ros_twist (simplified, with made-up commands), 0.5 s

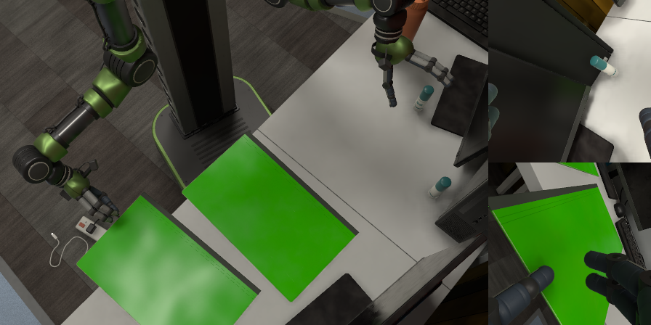R 321 -449 56, 82 37 -44, 53 -19 82, 28, tips 0 -23 145, 12 22 146, -12 22 146. L 516 319 278, 84 17 -51, -35 -54 -76, 126, tips 0 75 145, 12 -74 147, -12 -74 147. Camera 834 -304 1378, -32 16 -93, 51 86 -3

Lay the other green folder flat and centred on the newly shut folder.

right_twist: {linear: {x: -0.026, y: -0.053, z: -0.060}, angular: {x: -0.23, y: -0.40, z: 1.09}}
right_gripper: {position: 0.028}
right_thumb: {thumb_x: 0.000, thumb_y: 0.000, thumb_z: 0.000}
right_index: {index_x: 0.000, index_y: 0.000, index_z: 0.000}
right_middle: {middle_x: 0.000, middle_y: 0.000, middle_z: 0.000}
left_twist: {linear: {x: 0.000, y: -0.001, z: 0.000}, angular: {x: 0.00, y: 0.00, z: 0.00}}
left_gripper: {position: 0.126}
left_thumb: {thumb_x: 0.000, thumb_y: 0.000, thumb_z: 0.000}
left_index: {index_x: 0.000, index_y: 0.000, index_z: 0.000}
left_middle: {middle_x: 0.000, middle_y: 0.000, middle_z: 0.000}
